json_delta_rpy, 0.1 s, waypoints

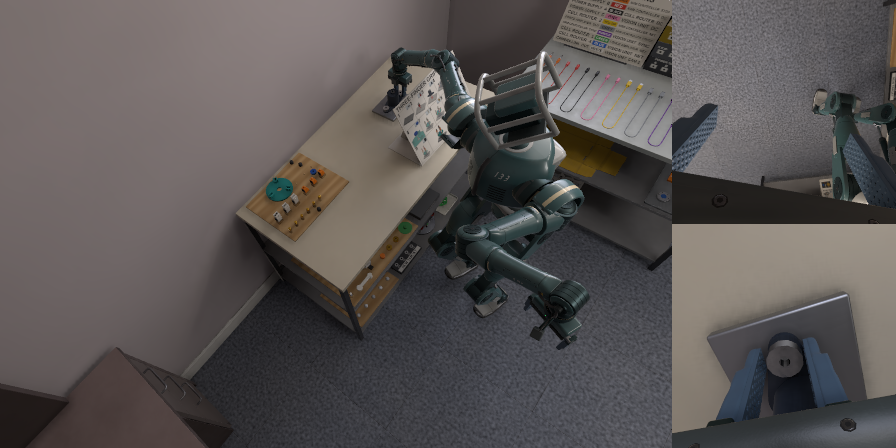R -44 -783 42, 1 0 -100, -30 96 0, 34. L 314 475 379, 0 0 -100, 0 -100 0, 110. Base. Camera 800 590 1548, -13 -51 -85, -87 47 -15

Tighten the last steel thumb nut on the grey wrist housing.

{"right": {"position": {"x": 0.3, "y": -0.5, "z": -0.7}, "rotation": {"roll": -0.1, "pitch": 0.2, "yaw": 38.6}}, "left": {"position": {"x": 0.0, "y": -0.2, "z": -0.4}}, "base": {"forward": 0.6, "left": 0.3, "turn_left": 0.0}}
